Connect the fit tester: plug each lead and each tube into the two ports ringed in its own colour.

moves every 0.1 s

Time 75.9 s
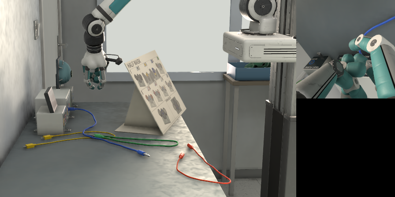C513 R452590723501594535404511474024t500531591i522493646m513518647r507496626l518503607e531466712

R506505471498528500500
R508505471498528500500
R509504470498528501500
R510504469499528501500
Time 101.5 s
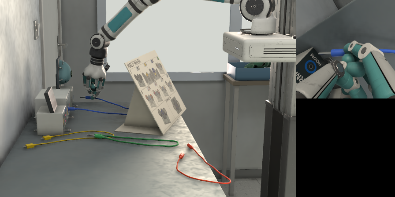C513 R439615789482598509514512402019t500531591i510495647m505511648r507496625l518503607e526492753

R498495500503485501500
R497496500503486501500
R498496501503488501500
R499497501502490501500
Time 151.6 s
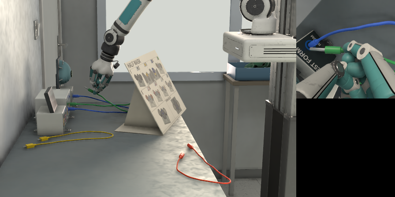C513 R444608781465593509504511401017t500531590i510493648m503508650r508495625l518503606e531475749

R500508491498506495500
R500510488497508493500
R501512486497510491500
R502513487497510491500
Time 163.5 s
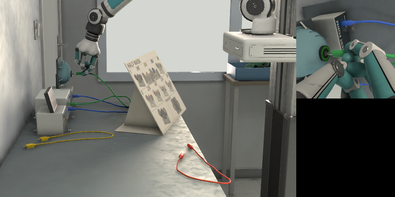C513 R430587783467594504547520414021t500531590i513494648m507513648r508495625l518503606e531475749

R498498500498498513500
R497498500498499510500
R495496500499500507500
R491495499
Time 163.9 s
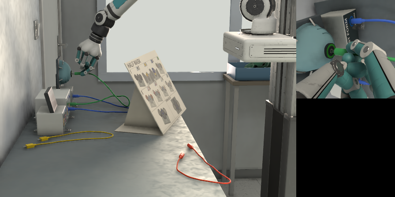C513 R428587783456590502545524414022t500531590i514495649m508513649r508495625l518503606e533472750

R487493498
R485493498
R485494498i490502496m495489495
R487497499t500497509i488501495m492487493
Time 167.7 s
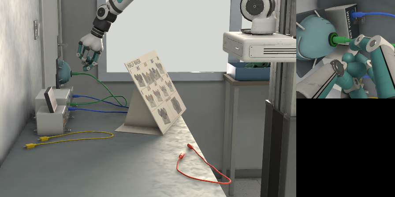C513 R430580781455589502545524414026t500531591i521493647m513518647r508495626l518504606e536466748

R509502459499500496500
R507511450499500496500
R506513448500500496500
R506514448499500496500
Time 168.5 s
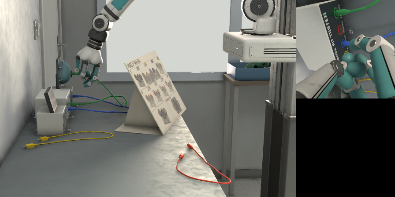C513 R436590738466594500547517413026t500531590i521493647m513518647r508495626l518504606e533463729

R512513449499500496500
R514512450499499496500
R516511451499499496500
R519510451499499496500
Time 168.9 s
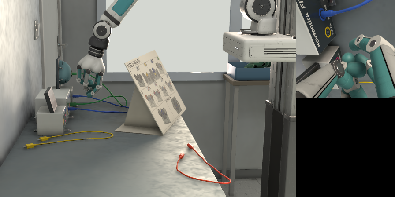C513 R441596716471596499548514413027t500531591i521493647m513518647r508495626l518504606e532464718

R520510452499499496500
R521510452499499495500t500496509
R521510452499499495500
R522510452499499496500
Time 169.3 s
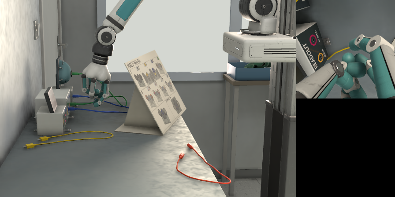C513 R451601692478598498550509414026t500531590i521493647m513518647r508495626l518504606e532465708

R522511453499499496500t500497510
R521510455499498496500
R519509458499498496500
R516507464499499497500
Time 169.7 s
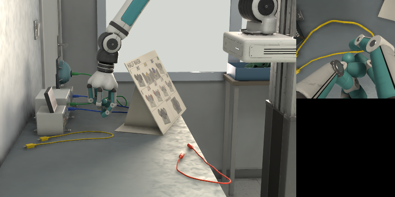C513 R459606673484599497553506415027t500531591i521493647m513518647r508495626l518504606e534467697

R513506471500500498500
R510504480500500498500
R507502488t500496509
hold
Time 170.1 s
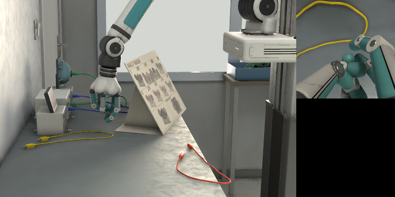C513 R463608665486599497553505415027t500531591i521493647m513518647r508495626l518504606e534469691

R501499500
Rt500497510
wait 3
R501499502
hold
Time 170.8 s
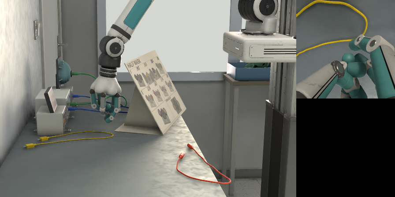C513 R463608665486599497553505415027t500531591i521493647m513518647r508495626l518504607e534469691

Rt500496509
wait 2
R499502503t500497510
R497507504
R494513506499499500500
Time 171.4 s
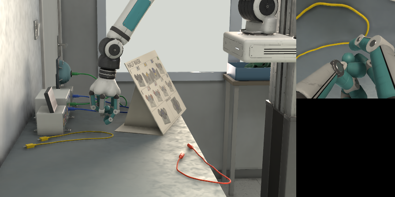C513 R462611666486599497553505415027t500532592i521493647m513518647r508495626l518504606e533470692

R491518507
R492519506
R494517504
R495514503t500496509
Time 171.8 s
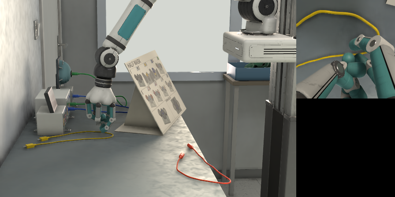C513 R458619668487599496553504416027t500532591i521493647m513518647r508495626l518504607e529478692

R497512503
R498509502
R499507501t500497510
hold
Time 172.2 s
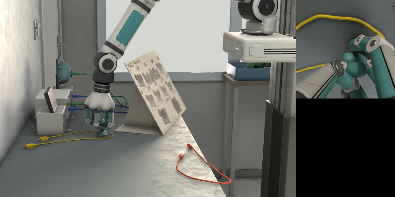C513 R457623668486599496553504416027t500531591i521493647m513518647r508495626l518504606e528482692

R501500501
R501500501
hold
R501500500i502499500
R504500497t500496509m501500501
R508500492i503499501
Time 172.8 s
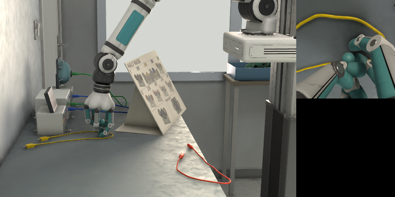C513 R457623668486599496553504416026t500532591i521493646m513518646r508495626l518504607e528482692

R514499485m502502501
R518499478i503501502m502503502
R521500475
R523500474i499502500m500502500
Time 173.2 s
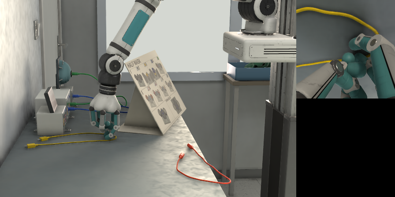C513 R463622660486599496553504416026t500531591i522492647m513518647r508495626l518503606e531480687

R524500474i498503500
R525500475i498503499m499502499
R527500477500501500500m500502500
R529500480t500497509i502501500
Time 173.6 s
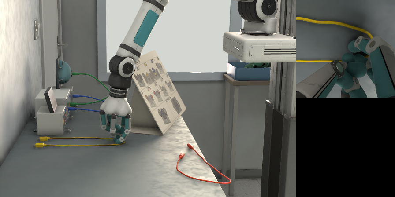C513 R474623648486599497553505415026t500531590i519495646m512518646r508495626l518503606e535478680

R531499483500502500500i504499501m501501501
R532499487t500497510i505496502m503501502
R533499489499502500500i506495502m503500502
R534500491499503499500i506494503m504500503
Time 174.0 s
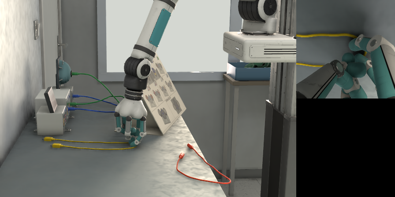C513 R485623642486599497551505414027t500531591i521493646m513518646r509495625l518503606e541474674

R534500493
R534500493500502500500i505500502
R533501493500503500500i503505502m502503501
R531501494i502509501m502505500
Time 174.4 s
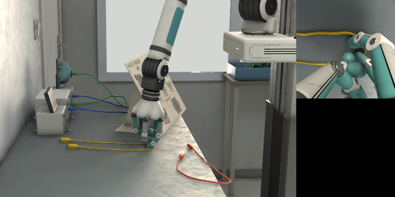C513 R501622638486599498547504412026t500531591i523490647m514516648r509495625l518503606e546470670

R524501496500502500500i500510500m501507500
R516501497
R508501499
hold
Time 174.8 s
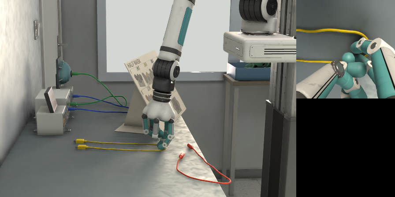C513 R508623636486599498546505411028t500531591i521499646m513520646r509495626l518504606e550468667

Ri501490500m500496501
Ri503489500m501494501
R501499501m501492500
R500495502i502495500m502494500
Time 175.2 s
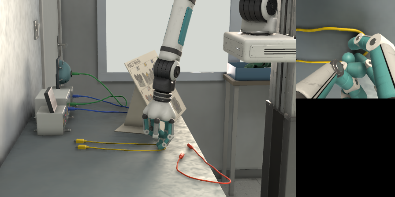C513 R509623636486599498546504411025t500531591i522490646m513515647r509495625l518503606e550468667

R499490502i500502500m503498500
R498481502i499504500m500503500
R495475502500501500500t500497509m499505500
R482474504500503500500i499503500
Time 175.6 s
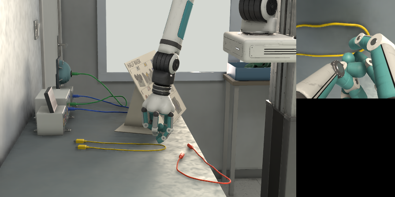C513 R508617636486599498546505411025t500531591i522491646m514514647r509495626l518504606e552463670

R470476507500504500500m499503500
R459480510500505500500t500497509
R454483511500506500500m500501500
R452487511500506500500t500497509
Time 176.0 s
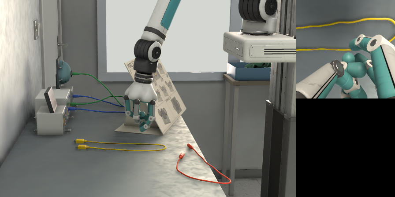C513 R491607640486599499538504408027t500532591i522493646m513518647r509495625l518504606e548462676

R452490511500506500500
R451494511500507500500
R451498511500507501500
R453502511500506501500t500496509
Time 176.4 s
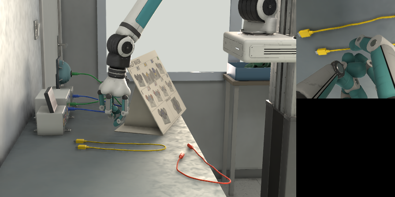C513 R469605644487599500529504404027t500532591i521493646m513518647r509495626l518504606e539469680

R457504510500505501500
R465505509500504501500
R473504507500504501500t500497510
R481502505
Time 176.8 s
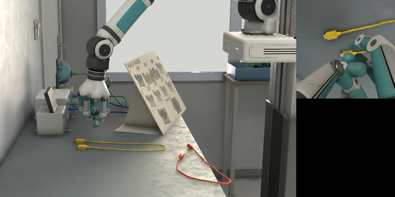C513 R453607647486599501523504403026t500531591i521493646m513518647r509495625l518504606e533480682

R488500504500502500500
R495500502
hold
R501499501
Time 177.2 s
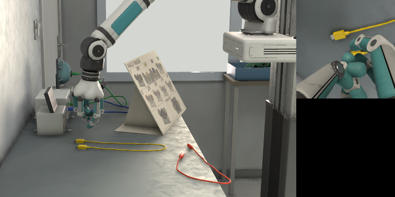C513 R450608648487599502521504402027t500531591i521493646m513518647r509495626l518504606e531483683

Rt500496509
hold
R500503502
R499507503t500497510
R497514505
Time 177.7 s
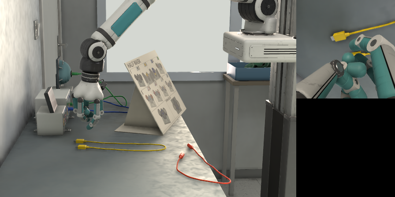C513 R450610649487599502521505402026t500531591i521493646m513518647r509495625l518504606e531484683

R496518507499500501500
R496520507
R496517505
R498514503
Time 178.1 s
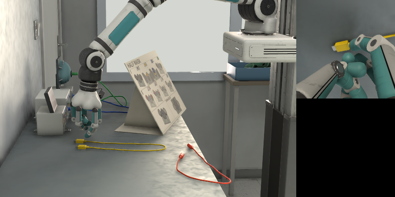C513 R448617651486599501521504402027t500531591i521493646m513518647r509495626l518504606e528491684

R499511502t500496509
R499508502
R499506502
R500503502t500497510
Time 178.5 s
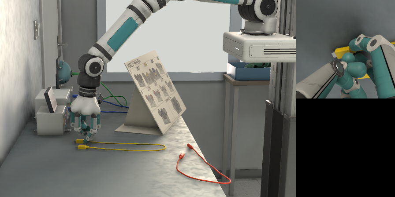C513 R447622651486599501521504402026t500531590i521493646m513518647r509495626l518504606e527495684

hold
R501499501
hold
Ri494502500m497495500
Ri494501500
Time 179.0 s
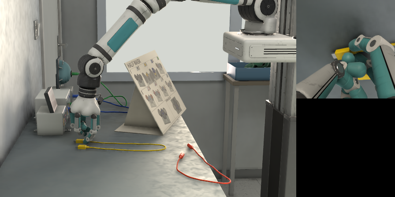C513 R446623651486599501521504402025t500531591i519494647m512516647r509495626l518504606e527495684

Rt500496509i494501500m497495500
Ri494501500m496495500
Ri494502500m496495500
Rt500497510i495503500
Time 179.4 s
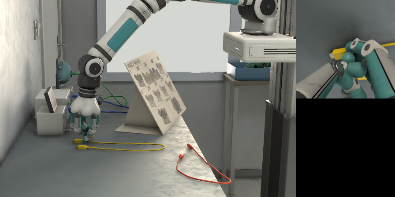C513 R446623651486599501521504402021t500531590i513494647m508512647r509495625l518504606e527495684

Ri495505499m496494499
Ri494506498m497493498
hold
Rm500494498
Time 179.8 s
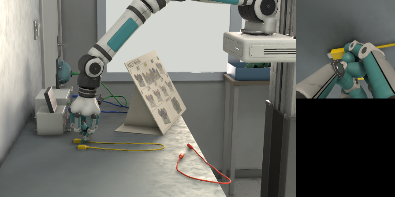C513 R446622651486599501521504402020t500531590i511495648m505511648r508495626l518504606e527495684

Ri497505498
Rt500496509
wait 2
R501499501
R501497501
R500493502
R500488504
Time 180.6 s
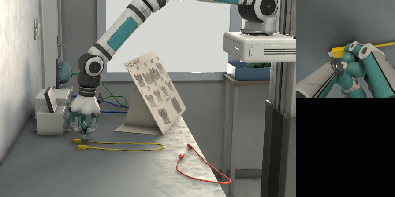C513 R446622651486599501521504402019t500531591i511496648m505510647r509494625l518503606e527494684

R500484512500499500500
R500483522500497500500
R498486535500496501500t500497509
R496490546500496501500
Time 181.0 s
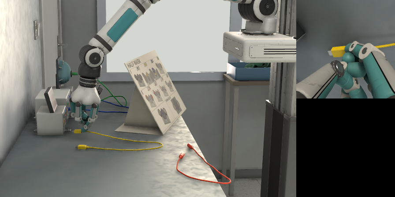C513 R445615663485599500525504403019t500531590i511496648m505509647r509495625l518504606e527487689

R496493553500496501500t500497510
R496493555500495501500
R497493555500494501500
R498493555501495501500
